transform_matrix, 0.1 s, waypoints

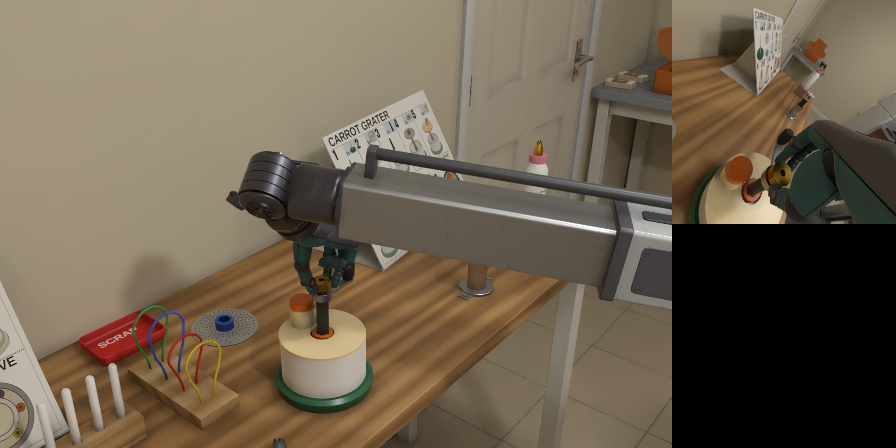R 762 222 1069, 1 0 -100, -6 -100 0, 22, tips 14 29 121, 23 66 123, 5 64 122, -8 28 65, -17 31 57. Base. Camera 131 945 1635, 57 -69 -44, -77 -63 -2
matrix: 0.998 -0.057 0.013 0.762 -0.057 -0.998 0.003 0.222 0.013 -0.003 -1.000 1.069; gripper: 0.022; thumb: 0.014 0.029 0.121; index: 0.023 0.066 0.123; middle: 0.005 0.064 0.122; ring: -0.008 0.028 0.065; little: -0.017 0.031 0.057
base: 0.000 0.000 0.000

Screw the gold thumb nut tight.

matrix: 0.995 -0.101 0.006 0.763 -0.101 -0.995 -0.003 0.220 0.006 0.002 -1.000 1.069; gripper: 0.006; thumb: 0.019 0.053 0.112; index: 0.022 0.053 0.119; middle: 0.005 0.053 0.118; ring: -0.008 0.029 0.063; little: -0.016 0.031 0.057
base: -0.001 0.000 0.000
